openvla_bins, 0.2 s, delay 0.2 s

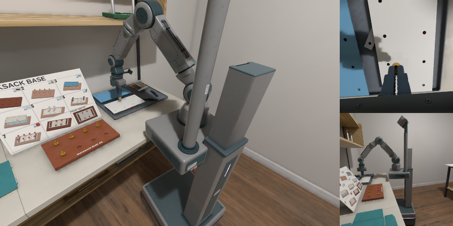R -330 -118 1020, -9 82 56, 72 45 -54, 3. Base. Camera 593, 8 -82 -56

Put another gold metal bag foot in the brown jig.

119 152 91 128 128 128 0 128 128 128
